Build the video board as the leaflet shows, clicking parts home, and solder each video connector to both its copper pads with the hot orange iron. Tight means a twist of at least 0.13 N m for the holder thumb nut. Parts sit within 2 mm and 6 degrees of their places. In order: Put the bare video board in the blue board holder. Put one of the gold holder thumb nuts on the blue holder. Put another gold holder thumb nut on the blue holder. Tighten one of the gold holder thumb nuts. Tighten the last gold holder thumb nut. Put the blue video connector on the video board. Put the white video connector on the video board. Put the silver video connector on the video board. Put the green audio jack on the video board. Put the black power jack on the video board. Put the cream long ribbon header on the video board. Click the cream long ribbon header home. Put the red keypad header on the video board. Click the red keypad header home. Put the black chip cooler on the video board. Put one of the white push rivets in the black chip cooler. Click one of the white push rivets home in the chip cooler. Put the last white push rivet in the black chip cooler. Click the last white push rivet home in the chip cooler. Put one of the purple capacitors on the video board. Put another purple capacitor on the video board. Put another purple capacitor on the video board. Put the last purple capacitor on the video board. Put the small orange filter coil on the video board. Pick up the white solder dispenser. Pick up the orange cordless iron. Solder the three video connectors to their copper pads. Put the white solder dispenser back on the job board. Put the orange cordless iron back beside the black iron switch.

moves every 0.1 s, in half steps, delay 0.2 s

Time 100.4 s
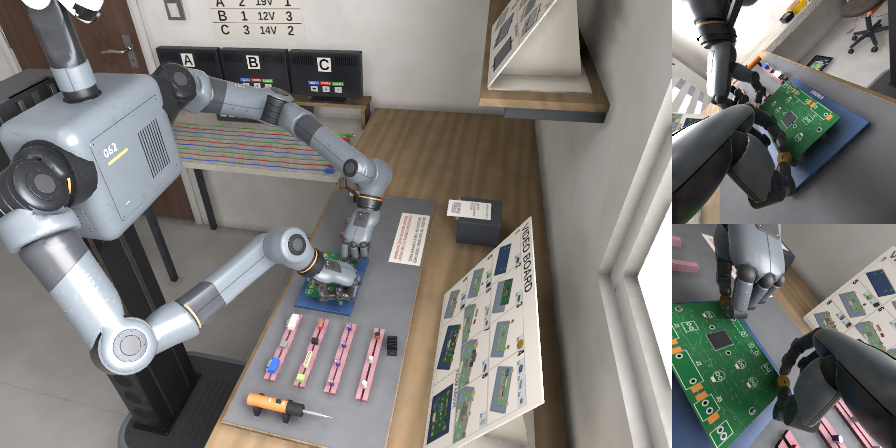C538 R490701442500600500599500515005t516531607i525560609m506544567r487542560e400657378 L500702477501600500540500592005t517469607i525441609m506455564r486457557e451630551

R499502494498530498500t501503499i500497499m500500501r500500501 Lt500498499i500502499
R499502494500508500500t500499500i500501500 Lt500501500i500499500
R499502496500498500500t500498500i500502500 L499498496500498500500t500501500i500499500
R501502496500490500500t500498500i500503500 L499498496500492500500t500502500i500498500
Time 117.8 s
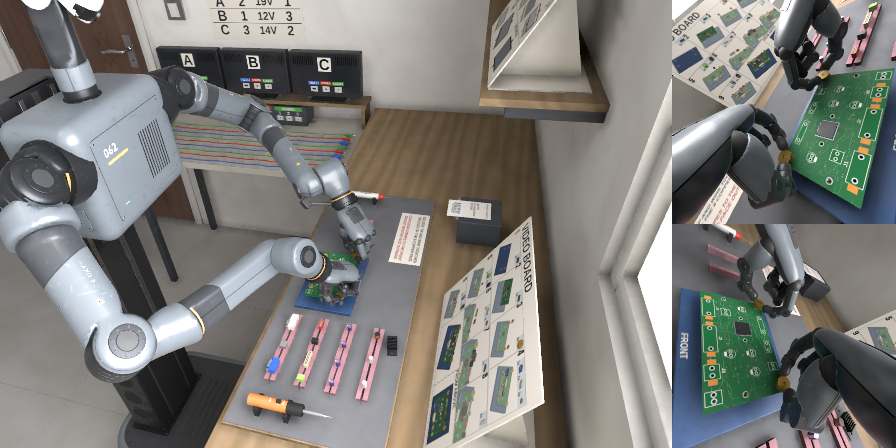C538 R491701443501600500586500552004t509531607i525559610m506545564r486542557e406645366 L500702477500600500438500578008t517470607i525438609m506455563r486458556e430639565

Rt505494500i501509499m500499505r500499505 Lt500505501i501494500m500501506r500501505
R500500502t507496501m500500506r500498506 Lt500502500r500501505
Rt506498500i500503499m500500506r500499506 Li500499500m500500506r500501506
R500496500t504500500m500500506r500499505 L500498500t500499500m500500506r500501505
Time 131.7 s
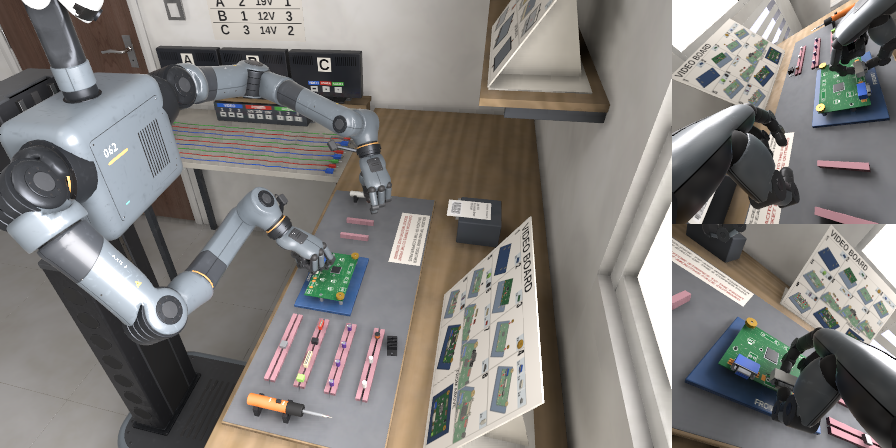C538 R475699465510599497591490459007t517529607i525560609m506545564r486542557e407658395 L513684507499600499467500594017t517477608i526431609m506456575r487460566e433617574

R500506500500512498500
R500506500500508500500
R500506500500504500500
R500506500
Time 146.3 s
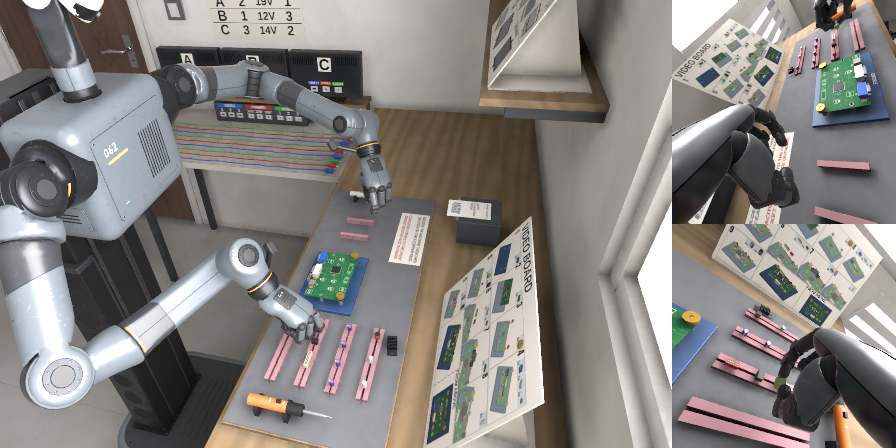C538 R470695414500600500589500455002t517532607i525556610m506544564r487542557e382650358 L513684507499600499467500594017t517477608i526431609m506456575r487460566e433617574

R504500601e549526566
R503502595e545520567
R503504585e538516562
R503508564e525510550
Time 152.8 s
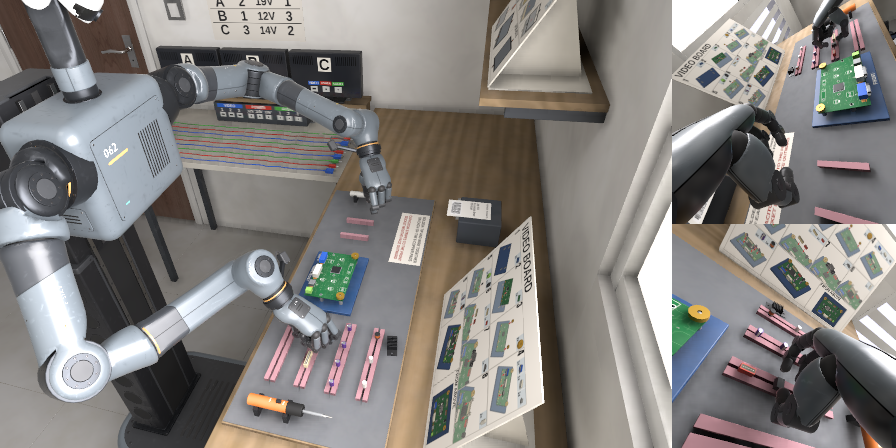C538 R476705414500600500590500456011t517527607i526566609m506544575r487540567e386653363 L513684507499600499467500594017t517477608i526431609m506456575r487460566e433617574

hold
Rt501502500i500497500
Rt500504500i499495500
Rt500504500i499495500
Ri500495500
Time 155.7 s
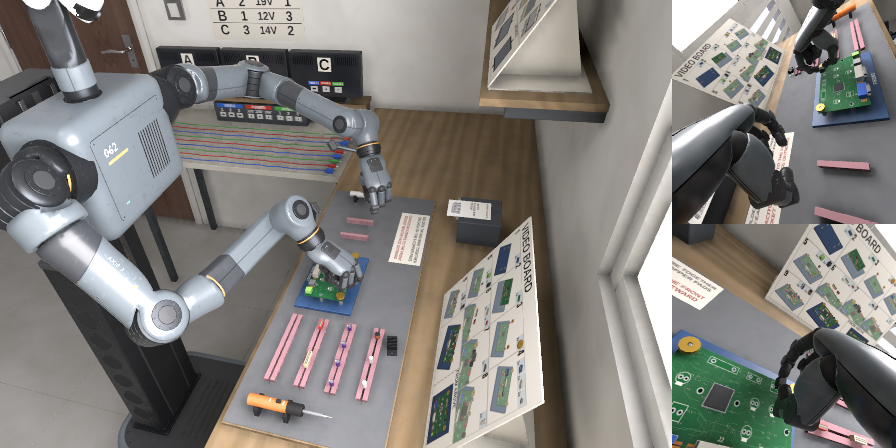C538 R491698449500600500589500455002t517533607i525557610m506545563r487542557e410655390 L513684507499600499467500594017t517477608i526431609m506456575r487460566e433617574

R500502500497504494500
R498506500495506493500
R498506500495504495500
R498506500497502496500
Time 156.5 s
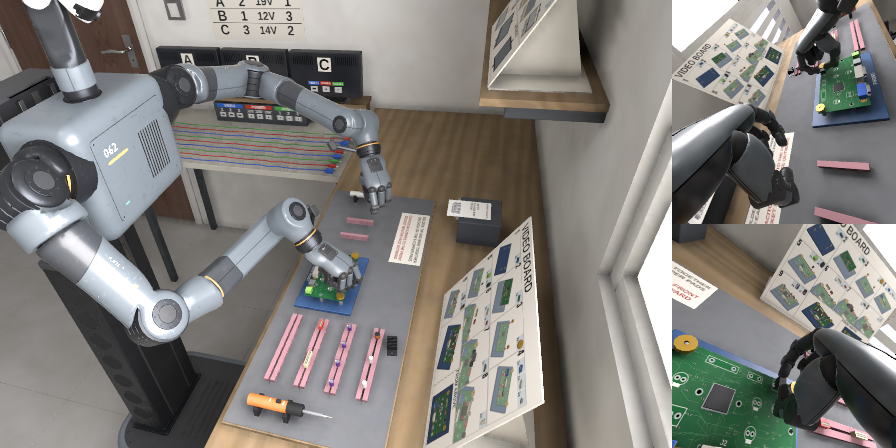C538 R491700449505600497587494452002t517533607i525557610m506545563r487542557e409656391 L513684507499600499467500594017t517477608i526431609m506456575r487460566e433617574

Re504496497
hold
hold
hold
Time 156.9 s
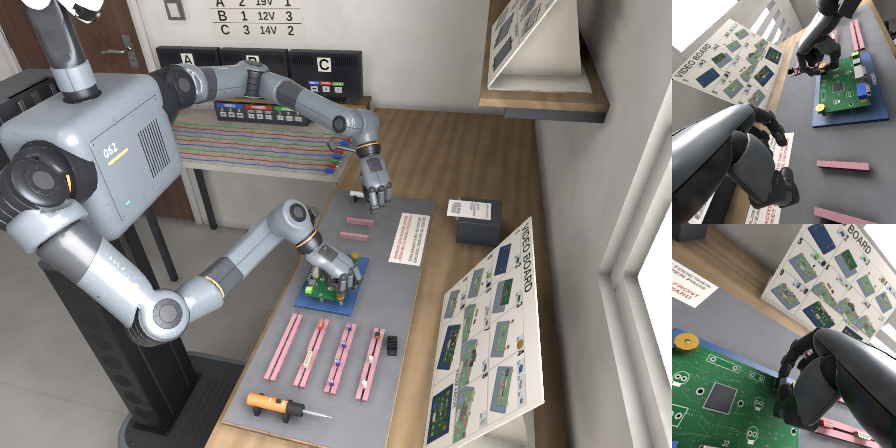C538 R491700449505600497587494452002t517533607i525557610m506545563r487542557e410656391 L512684507499600499467500594017t517477608i526431609m506456575r487460566e433617574

R500510498500504500500
R498516498500506500500
R498520498
R500526498
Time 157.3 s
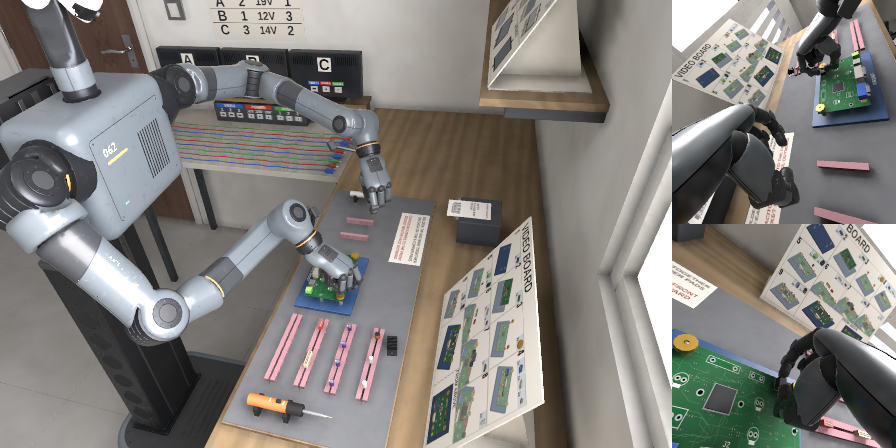C538 R491701449505600497587494450002t517533607i525557610m506545563r487542557e410656391 L512684507499600499467500594017t517477608i526431609m506456575r487460566e433617574

R500526498
R500522498
R500514498
R500506498
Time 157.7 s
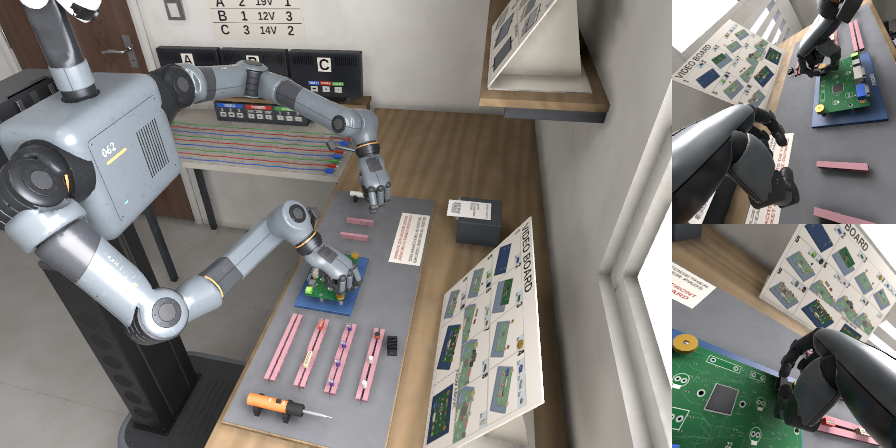C538 R491701449506600497586493450002t516533606i525557609m506545563r487542557e409656392 L512684507499600499467500594017t517477608i526431609m506456575r487460566e433617574

R500498500 L502500502
R500492500
R500492498 L500500500
L500500498
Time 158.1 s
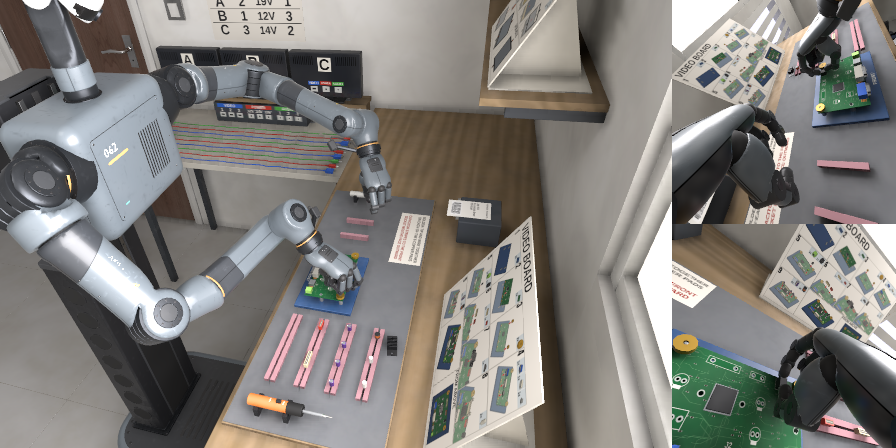C538 R491701449505600497586495450002t516533607i525557610m506545563r487542557e409656392 L513684507499600499467500594017t517477608i526431609m506456575r487460566e433617575

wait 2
Rt502508496i500491494
Rt500500499i500499500
Rt500499500i500501500
Rt500498500i500502500
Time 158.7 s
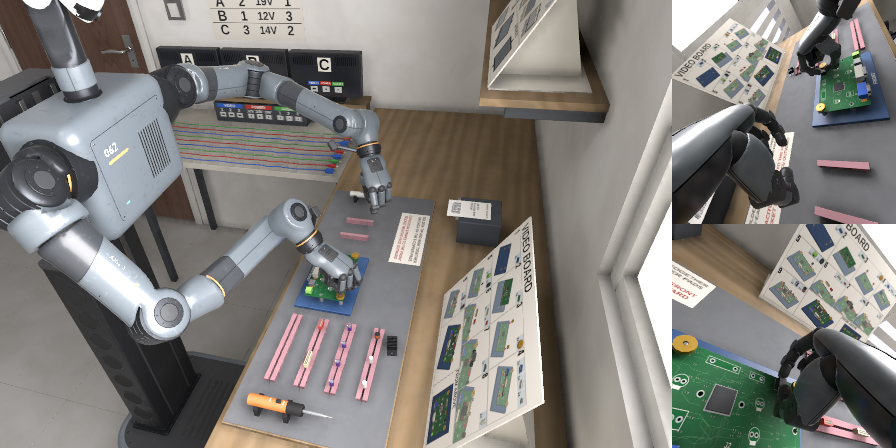C538 R491701449505600497586494450002t516533608i525557610m506545563r487542557e410656392 L513684507499600499467500594017t517477608i526431609m506456575r487460566e433617574

Rt500498500i500504500
Rt501495500i501507500m500499503r500499503 L500500500
Rt501495500i501507499m500500506r500499505
Rt501497500m500500506r500498506
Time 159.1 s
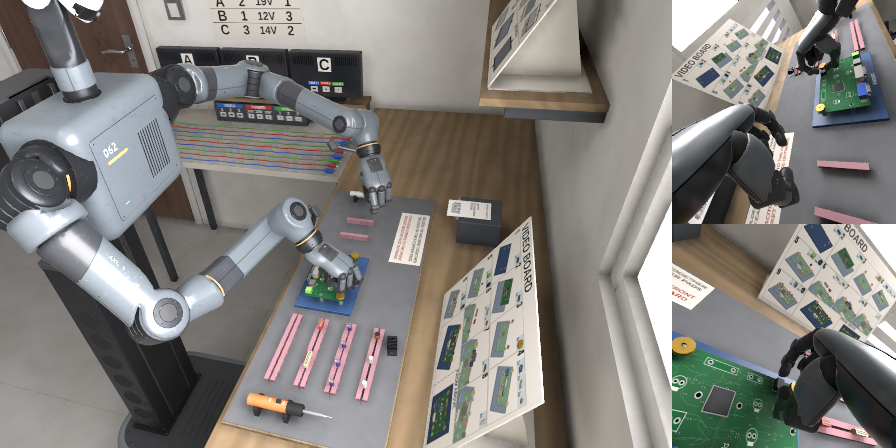C538 R491700448505600497586494449004t516531608i525558610m506545563r487542557e410656392 L513684507499600499467500594017t517477608i526431609m506456575r487460566e433617574

R498500500m500500506r500499506
Rm500500505
R500494500m500500504r500500503 L500500502
R497482496m500500503
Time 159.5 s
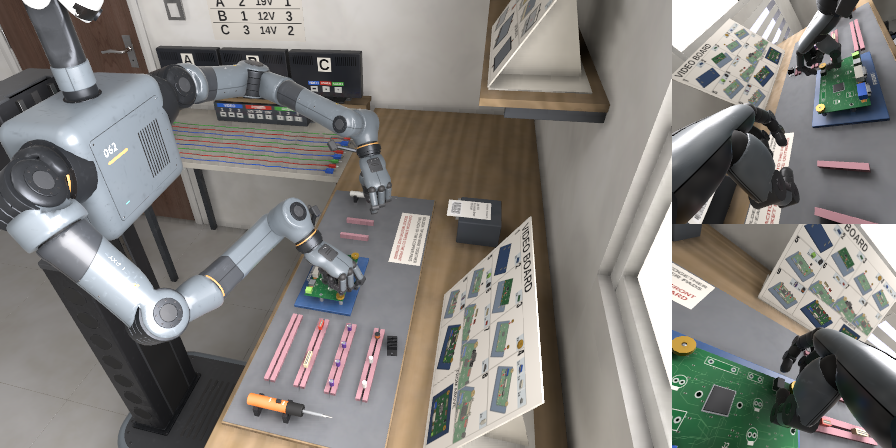C538 R491700448505600497586494449011t517527607i526565609m506544571r487540565e410656392 L513684507499600499467500594017t517477608i526431609m506456575r487460566e433617574

R490476475
R478482443500500502500e476500447
R467490417i500499500e461500428 L497498496
R461498405503502504500t501505499i500495498m500500499r500501499e448498424 L499498496
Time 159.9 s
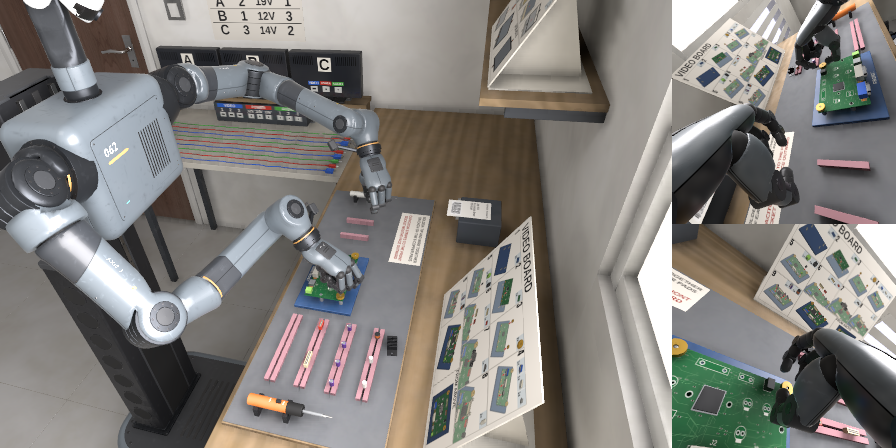C538 R490696445505600497586494450011t517527607i526565609m506544575r487540567e409656390 L513684507499600499467500594017t517477608i526431609m506456575r487460566e433617575

R460500403t500502500i500498500m500499500r500501500e442494425
R461500407503500504500t500503499i500497499e438488428
R463500407t501508497i500493497m500500498r500500498e437484432
R463500409501500504500t500499500i500499500m500501500r500499500e436478436
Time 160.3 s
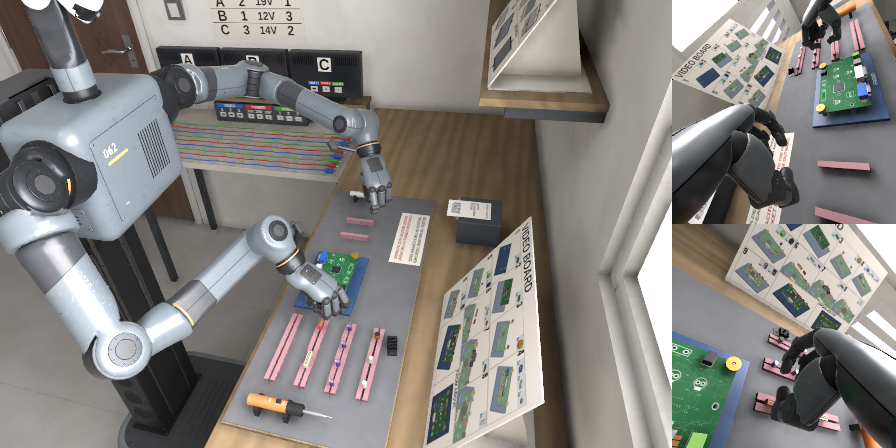C538 R482696425503600499586497449007t518530607i525562608m506544575r487541566e398655374 L513684507499600499467500594017t517477608i526431609m506456575r487460566e433617574

R465508419501500504500t500503499i500497499m500500499r500500499e441476445
R472520436t499497502i500504502m500500502r500500502
R482528456m500500501r500500501
R492532479
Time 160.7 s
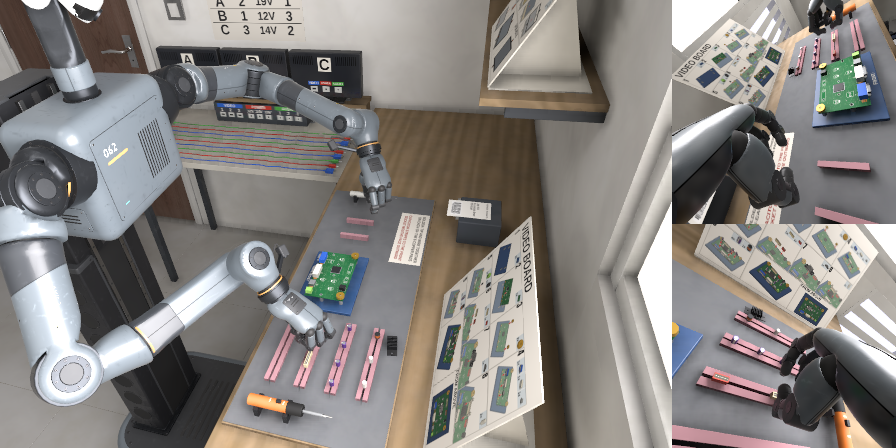C538 R475696408501600500586499449003t518532606i525559607m506544574r487540566e385651360 L513684507499600499467500594017t517477608i526431609m506456575r487460566e433617574

R499526492500500500500 L500500502
hold
hold
R498500500
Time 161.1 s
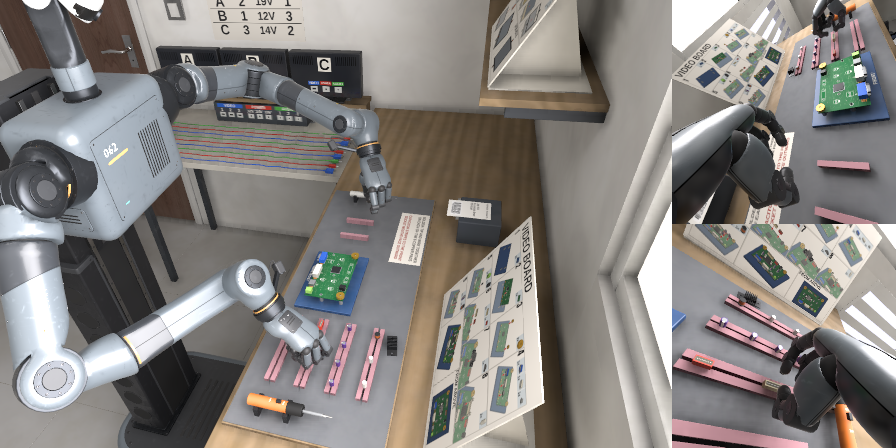C538 R473703402501600500586499449006t517531607i525562609m506544575r487540567e380650357 L513684507499600499467500594017t517477608i526431609m506456575r487460566e433617574

hold
L500500498
R500502500
R500508500
R498514500500500502500
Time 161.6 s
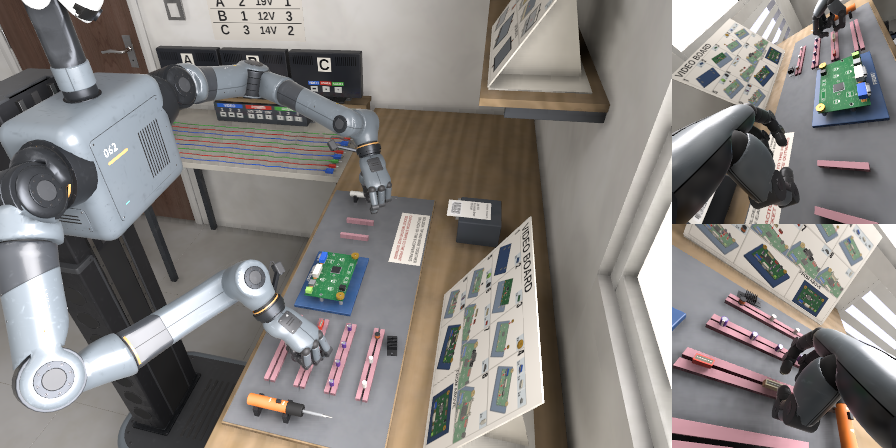C538 R472703402501600500586499449006t517531607i525562609m506544575r487540567e379650357 L513684507499600499467500594017t517477608i526431609m506456575r487460566e433617574

R498518500
R498518500
hold
R500502500
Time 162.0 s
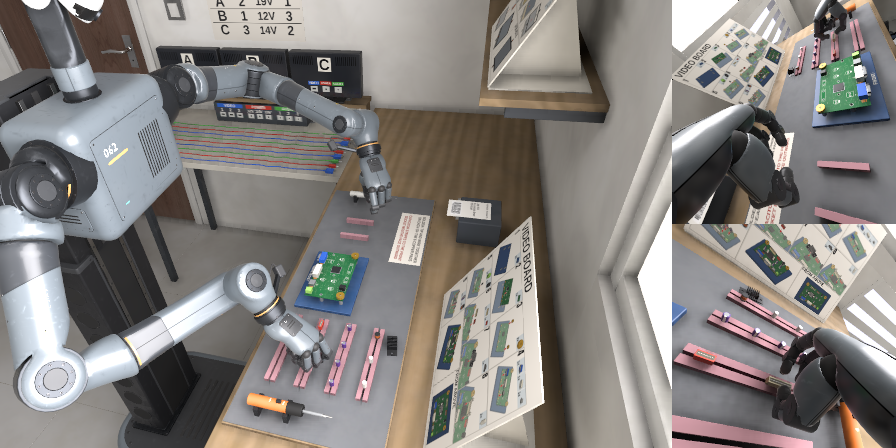C538 R472705402500600500586500449006t517531607i525562609m506544575r487540567e379651358 L513684507499600499467500594017t517477608i526431609m506456575r487460566e433617574

hold
Rt500506500i499495500
hold
hold
Rt500503500i499495500
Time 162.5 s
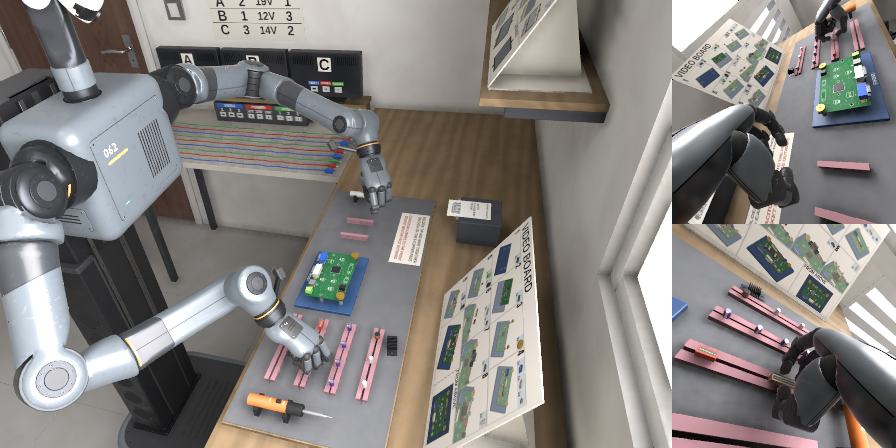C538 R472707402500600500586500449004t517532607i525561609m506544575r487540567e379651358 L513684507499600499467500594017t517477608i526431609m506456575r487460566e433617574

Rt500497500i500498500
Rt501500499i500499499
Rt501503497i500497497m500500497r500500497
Rt501507497i500496497
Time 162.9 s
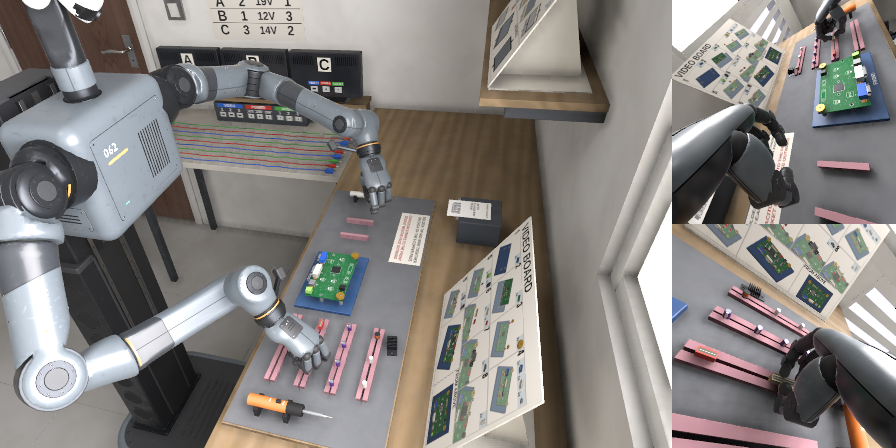C538 R472707402500600500586500449000t517536608i525556609m506544575r487540567e379651358 L513684507499600499467500594017t517477608i526431609m506456575r487460566e433617574

R500494500t501506498m500500497r500500497
R500484500t501506498i500495498m500500497r500500497
R503466506m500500497r500500497
R507448517i500494497m500500497r500500497e518494499
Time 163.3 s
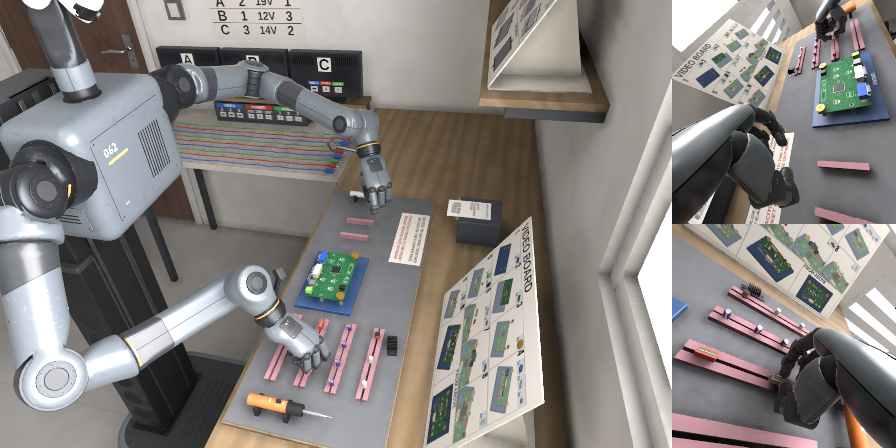C538 R472706402500600500586500449000t517537607i525556608m506544572r487540564e379651358 L513684507499600499467500594017t517477608i526431609m506456575r487460566e433617574

R516448542t501506498m500500497r500500497e537502514
R527468570e555516537
R534490589500500500500m500500497r500501498e565524557
R538498597e567522565 L501500504
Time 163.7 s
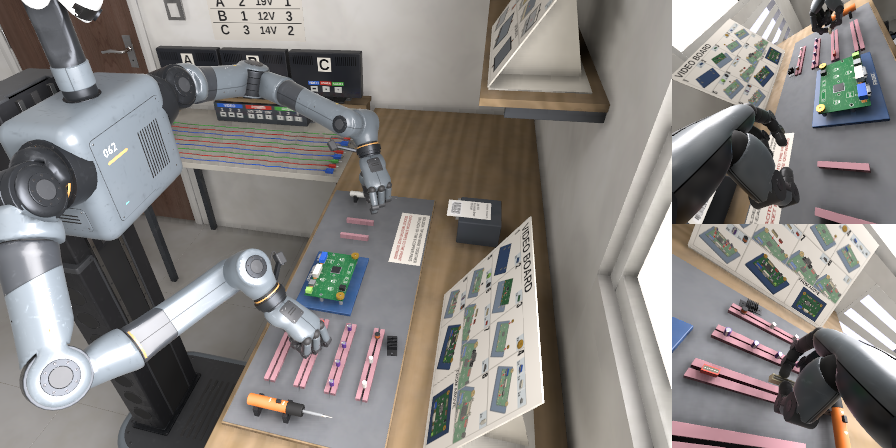C538 R473698405500600500586500449000t517537607i525556608m506544568r487540560e383650359 L513684507499600499467500594017t517477608i526431609m506456575r487460566e433617574

R538500597e565518570 L500500502
R535500593m500501498r500501499e561512570
R535498593e558506573
R535498593e554500576
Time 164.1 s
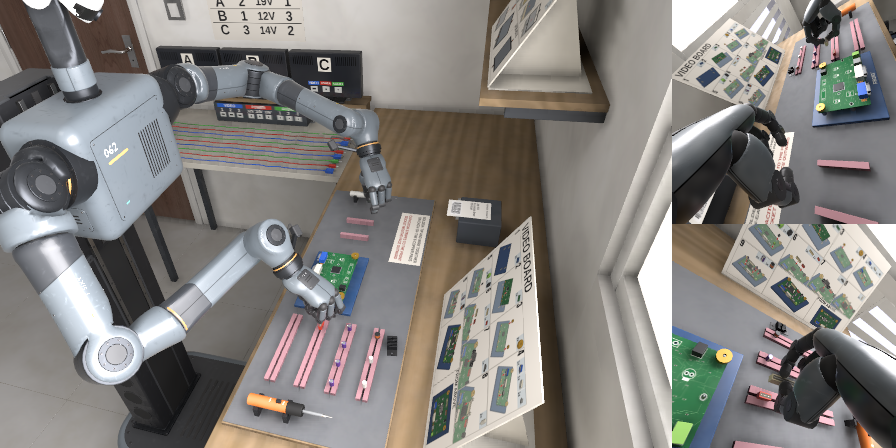C538 R481696427500600500586500449000t517537607i525556609m506544565r487541558e397655373 L513684507499600499467500594017t517477608i526431609m506456575r487460566e433617575

R535498593e551494578
R535500593e547488581
R534500589e542486578
R530502578e535484571
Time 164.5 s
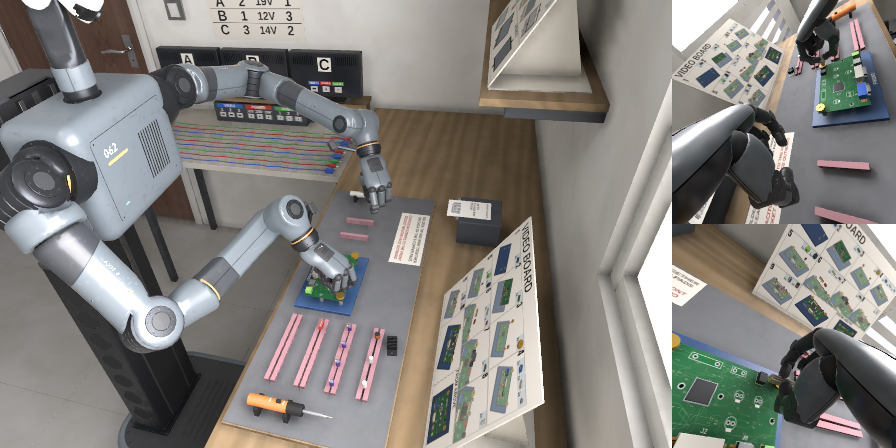C538 R489696447500600500586500449000t517537607i525556609m506545564r487542557e410655389 L513684507499600499467500594017t517477608i526431609m506456575r487460566e433617574

R521508559e524486555
R513516536
R507516517
hold
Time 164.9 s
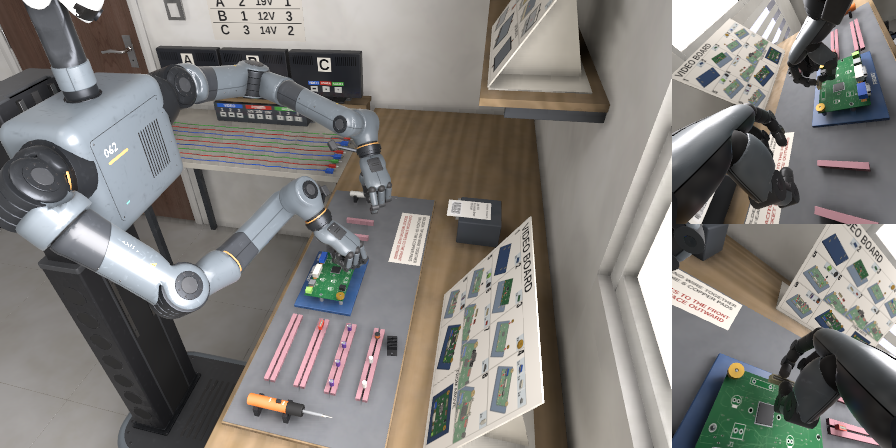C538 R495696464500600500586500449000t517537607i525556609m506545564r487542557e417652405 L513684507499600499467500594017t517477608i526431609m506456575r487460566e433617574

hold
hold
hold
R498504500498502498500
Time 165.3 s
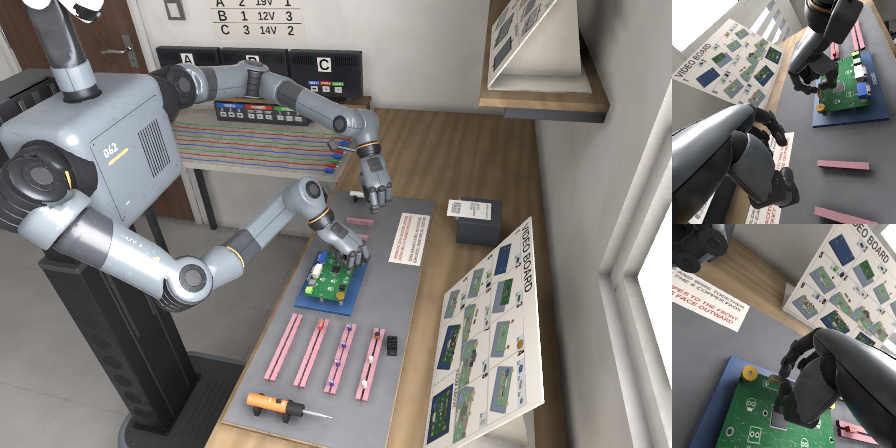C538 R496698466500600500586500449000t517537607i525556609m506545564r487542557e418651407 L513684507499600499467500594017t517477608i526431609m506456575r487460566e433617574

R496508503495502495500
R496508503495502495500
R498506500
R500506498
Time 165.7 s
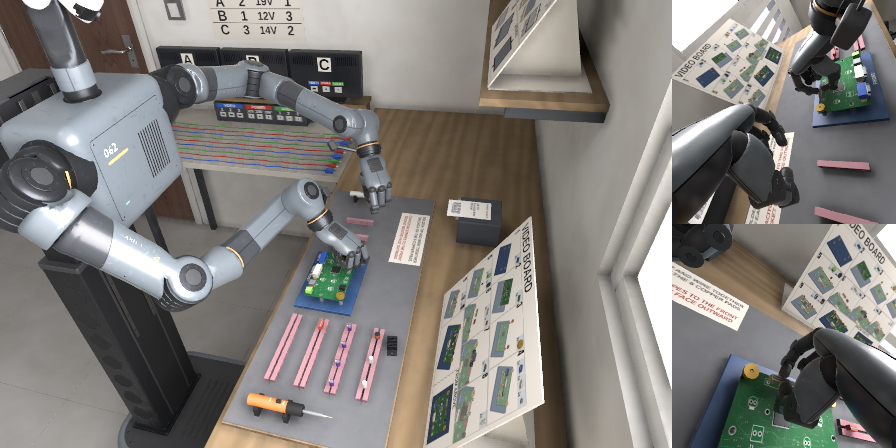C538 R496699467502600498586498449000t517537607i525556609m506545564r487542557e418652408 L513684507499600499467500594017t517477608i526431609m506456575r487460566e433617574

R500506498
R500508500
R500508500
hold
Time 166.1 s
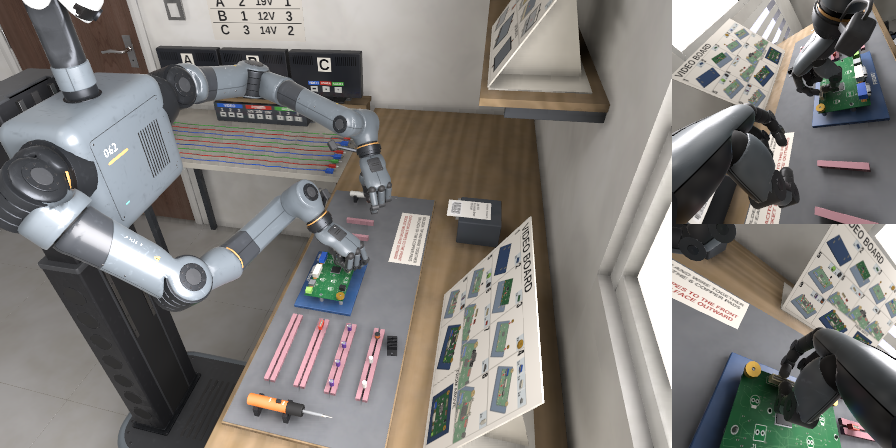C538 R496701467503600497585496448000t517537607i525556609m506545564r487542557e417652408 L513684507499600499467500594017t517477608i526431609m506456575r487460566e433617574

hold
Rt501503499i500497499
Rt500501500i500499500
Rt500499500i500501500
Rt500498500i500502500
Rt500497500i500503500
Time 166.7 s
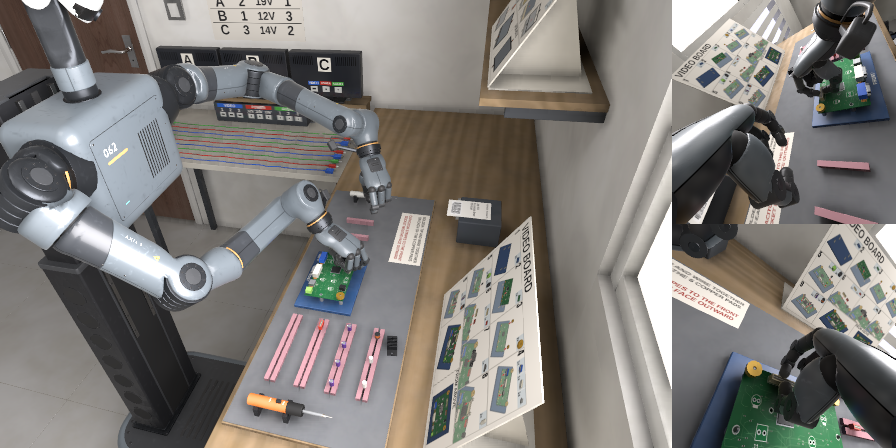C538 R496701467503600497585496448000t517537607i525556609m506545564r487542557e417652408 L513684507499600499467500594017t517477608i526431609m506456575r487460566e433617574

Rt500497500i500503500
Rm500500501
R500500500i500502500m500499505r500499504
R500496500m500498507r500498506
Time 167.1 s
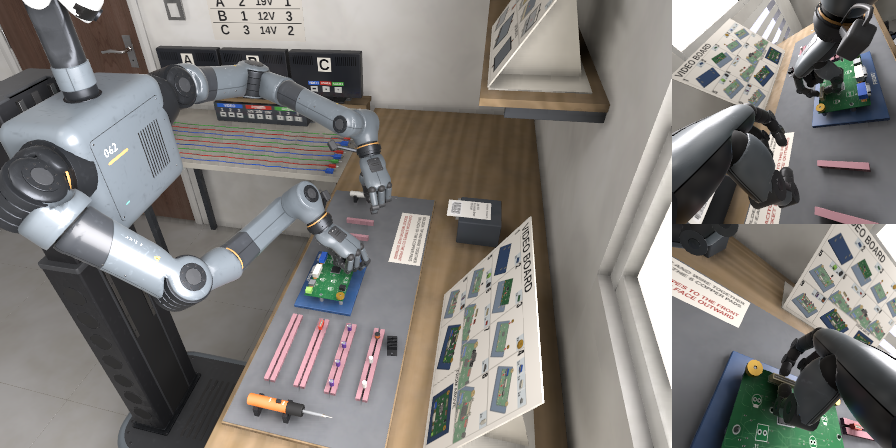C538 R496702467503600497585496448002t517533607i525559609m506545564r487542557e417652408 L513684507499600499467500594017t517477608i526431609m506456575r487460566e433617574

R500488500m500499507r500498506
R502484500500500502500t500505500i499495500m500500507r500499506
R502484500505498503500r500500504
R502486500507498503500
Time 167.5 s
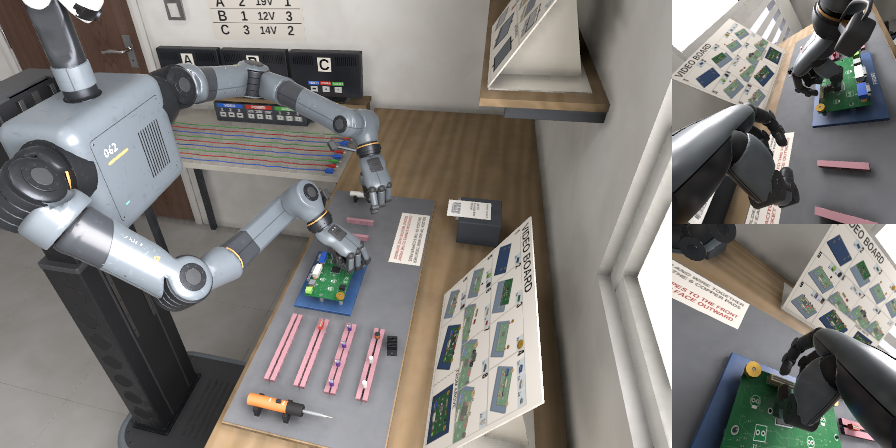C538 R496700467503600497585496448003t517533607i525560609m506543571r487540563e417652408 L513684507499600499467500594017t517477608i526431609m506456575r487460566e433617574

R502490498503498504500t500503500i499495500
R500496500
R500502500500500500500t500503500i499496500
R500506500t500503500
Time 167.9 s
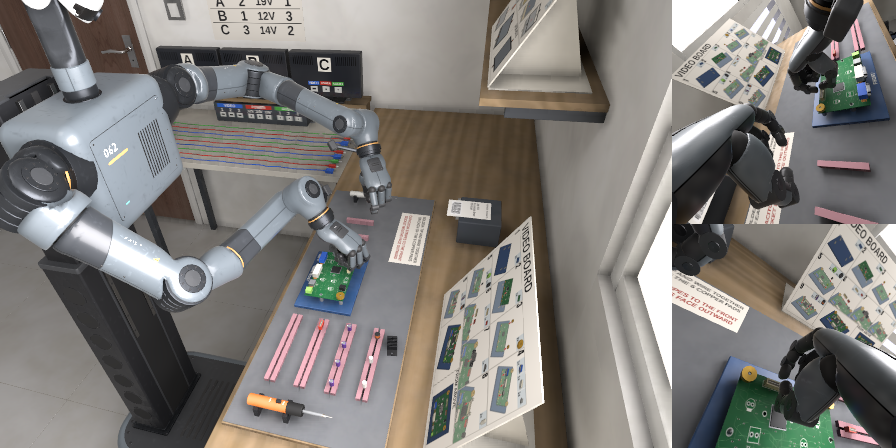C538 R496698466500600500586500449000t517538607i525554609m506544575r487540566e418652407 L513684507499600499467500594017t517477608i526431609m506456575r487460566e433617574

R500510500t500501500i500499500
R498514500t501502499i500496498m500500499
R498516500i500497498m500500497r500500498
R500516500t501505498i499494497r500500497
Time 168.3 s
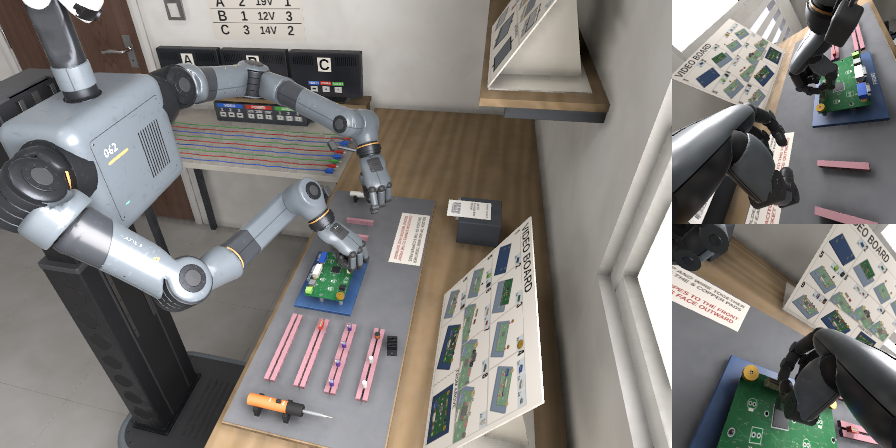C538 R496699467500600500586500449000t517540608i524552609m506544575r487540566e417652408 L513684507499600499467500594017t517477608i526431609m506456575r487460566e433617574

R500520500t502509496i499491495m500500497r500500497
R500522500t502510496i499490494m500500497r500500497
Rm500500497r500500497 L502502502
R500516500m500500497r500500497
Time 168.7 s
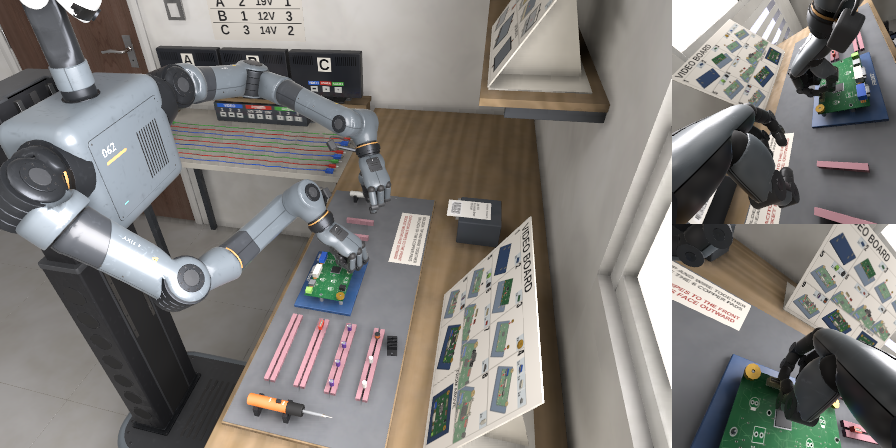C538 R496700467501600500586499449000t517540606i524551608m506544571r487540563e417652408 L512684507499600499467500594017t517477608i526431609m506456575r487460566e433617574

R500508500m500500497r500500497
R500498500m500500497
R500488500m500500497r500501498
R500484498m500500497r500501498
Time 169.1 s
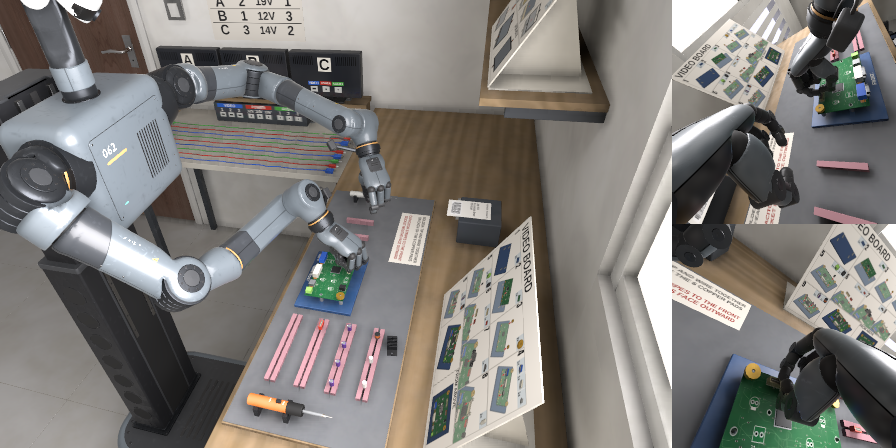C538 R496700467501600500586500449000t517540607i524551609m506544567r487540560e417652408 L512684507499600499467500594017t517477608i526431609m506456575r487460566e433617575

Rt502510495m500501498
Rm500501498r500501499 L500498498
L500500498
Rr500501499
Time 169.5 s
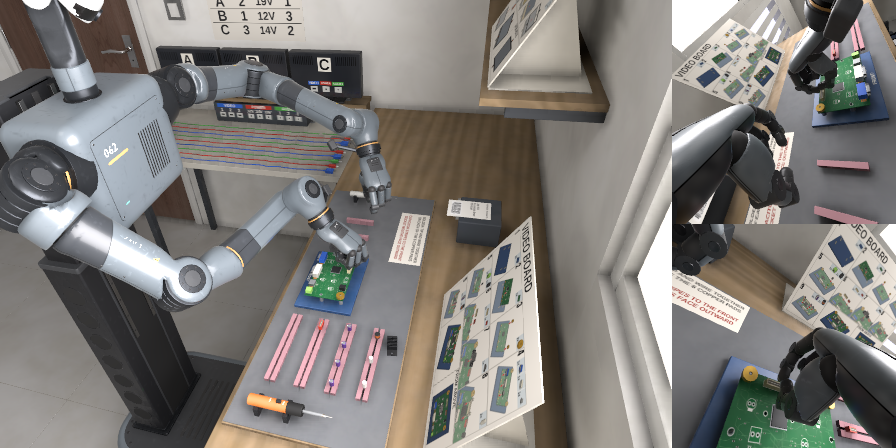C538 R496698467500600500586500449000t517541607i524551609m506544564r487541557e417652408 L512684507499600499467500594017t517477608i526431609m506456575r487460566e433617575

R499496496r500501499
R494486489t502508496i499491494m500501499r500501499
R483484464t502506496i500493495m500501500e493506461
R470492434t501500499i500500498m500499505r500499504e475514431
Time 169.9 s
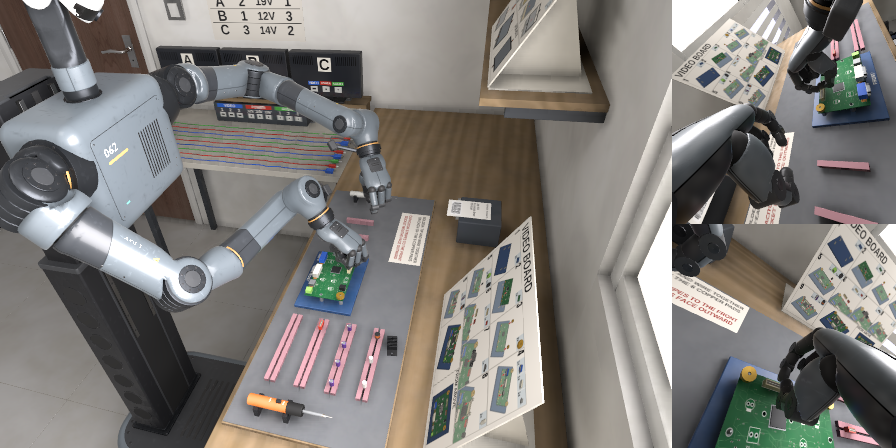C538 R496697466500600500586500449000t517541607i524551609m506545563r486543556e417652407 L513684507499600499467500594017t517477608i526431609m506456575r487460566e433617575

R461500409t501492500i501509500m500498510r500498508e459520416
R458500400t500490501i501512501m500499508r500500507e450518412
R456500400t500492501i501509501m500500506r500500506e446512412
R456500400m500500504r500499504e442504415
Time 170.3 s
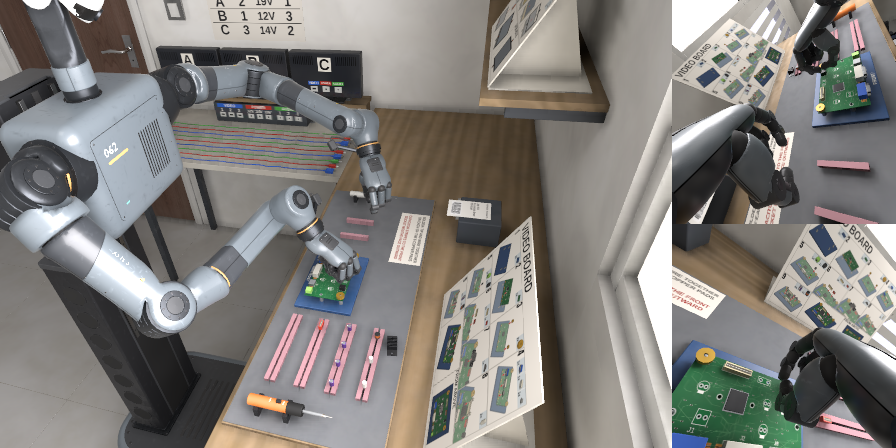C538 R490696451501600500586500449000t517537607i525556608m506544570r487541562e412655395 L513684507499600499467500594017t517477608i526431609m506456575r487460566e433617575

R461506409e442498427
R467516429e449496444 L500500502
R477526449
R489532473
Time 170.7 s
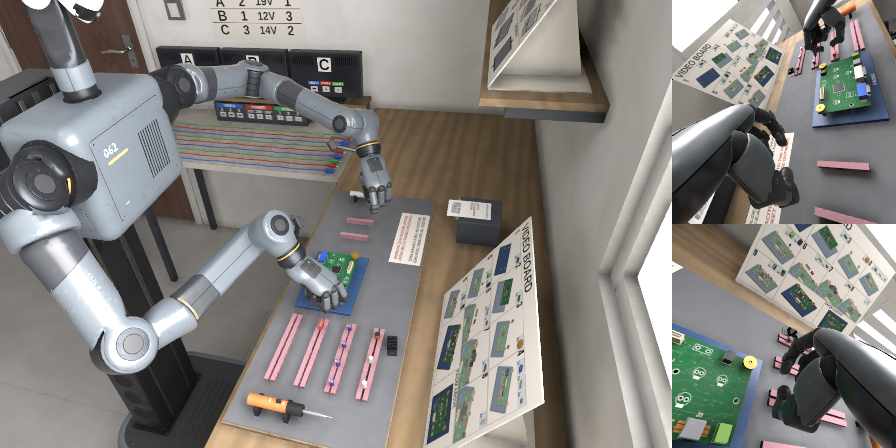C538 R481697431501600500586500449005t517531608i525562609m506544575r487540567e400656376 L513684507499600499467500594017t517477608i526431609m506456575r487460566e433617575

R496528491
R500514498
R500504500
hold
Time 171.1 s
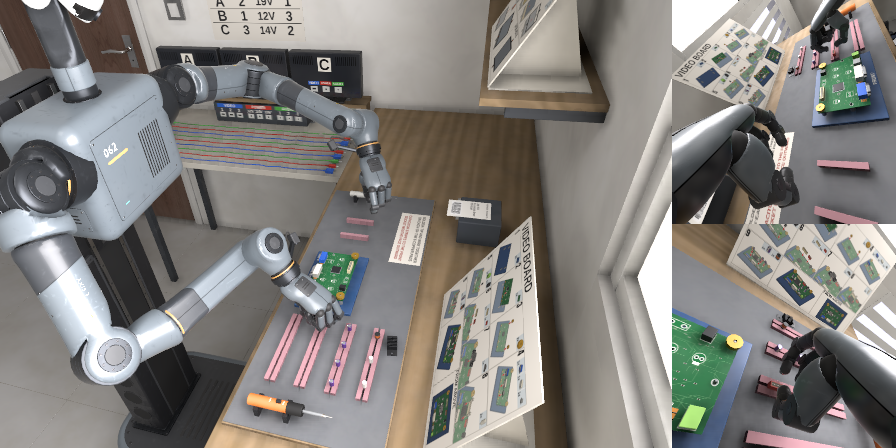C538 R479702426500600500586500449005t517531608i525562609m506544575r487540567e394656372 L513684507499600499467500594017t517477608i526431609m506456575r487460566e433617575

R500500498 L500500498
L500500498
hold
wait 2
R500508498
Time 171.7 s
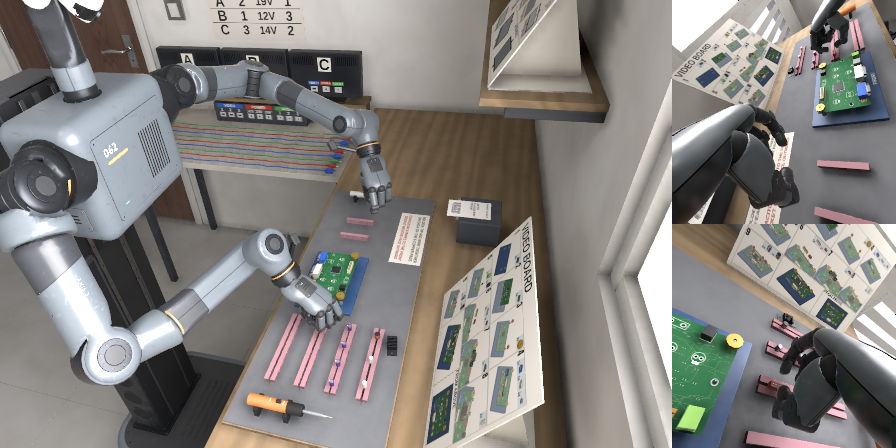C538 R479703425500600500586500449005t517531608i525562609m506544575r487540567e394656372 L513684507499600499467500594017t517477608i526431609m506456575r487460566e433617574

R502516498500498500500
R502518498
R500516500
R498512500
hold
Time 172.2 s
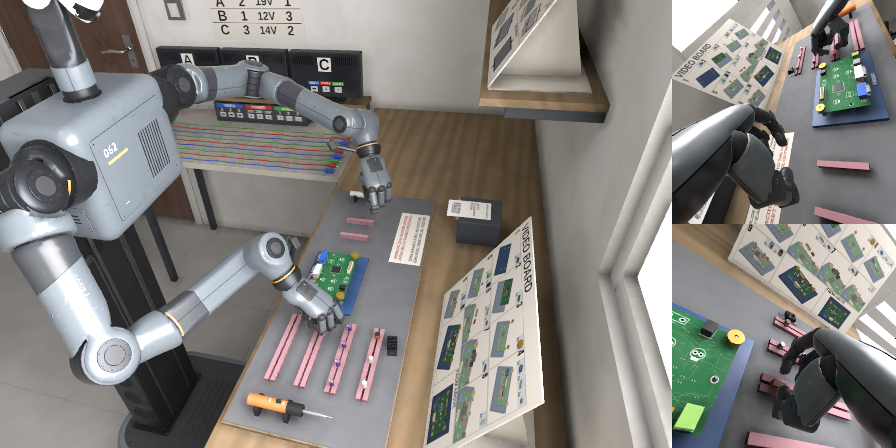C538 R479705425500600500587500450005t517531608i525562609m506544575r487540567e393656372 L513684507499600499467500594017t517477608i526431609m506456575r487460566e433617574

hold
Rt500504500i500497500
Rt500507500i499495500
Rt500506500i499495500
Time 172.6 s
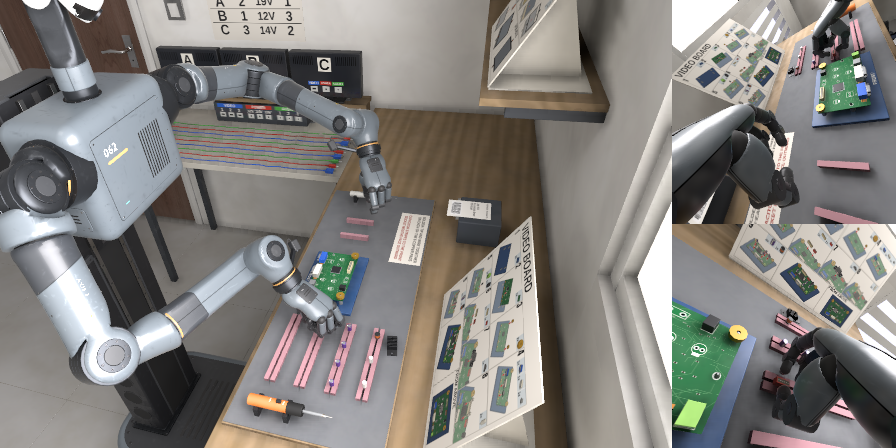C538 R479707425500600500587500450005t517531608i525562609m506544575r487540567e393657372 L513684507499600499467500594017t517477608i526431609m506456575r487460566e433617574

Ri499495500
Rt500498500i500499500
Rt501500498i500498498m500500499r500500499
Rt501504497i500496497m500500497r500500497
